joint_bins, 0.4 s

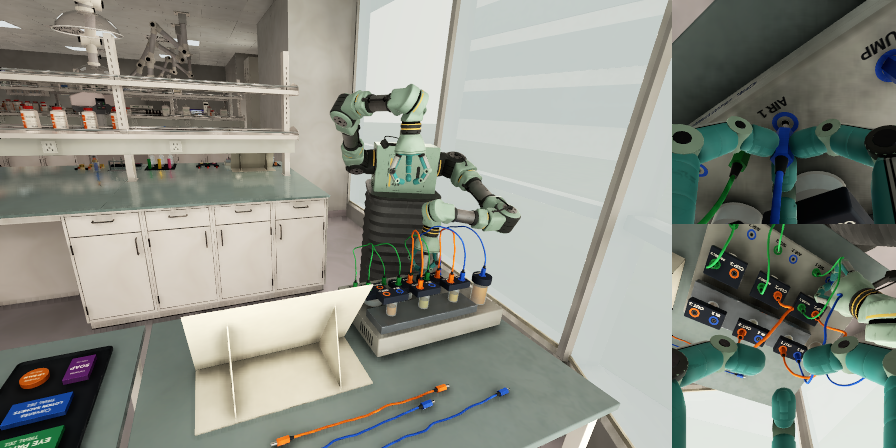R joints 129 14 -115 68 -82 110 80, 538 -75 451, -3 8 -100, -36 93 8, 30, tips 0 -23 132, 20 12 133, -20 11 133. L joints 65 22 -80 111 -152 113 156, 433 31 92, 7 -10 -99, -31 94 -11, 8, tips 0 13 132, 12 -6 132, -8 -5 132. Torso joints 416. Base. Camera 1542 -283 658, -94 -1 -33, -2 100 4

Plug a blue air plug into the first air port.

128 128 128 127 128 128 128 54 128 128 128 128 128 128 128 128 128 125 128 127 126 126 125 128 0 128 127 128 128 128 128 128 128 128 128 128 128 128
